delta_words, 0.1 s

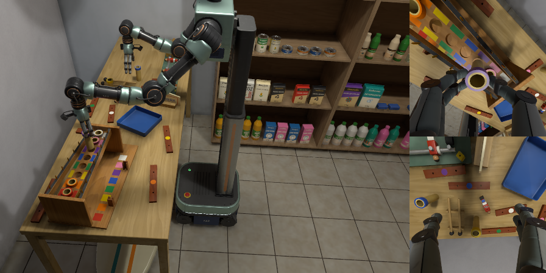R -396 1010 1723, 0 100 0, -3 0 -100, 126, tips 0 -75 146, 12 74 147, -12 74 147. L -484 986 1080, 0 100 0, -55 0 83, 34, tips 0 26 145, 12 -25 146, -12 -24 146. Base. Camera 1260, 4 67 74, 100 -5 0

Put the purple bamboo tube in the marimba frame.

R right 0 L down 9 tipaway 0 close 14t500490497i500508498m500508498 B500500500
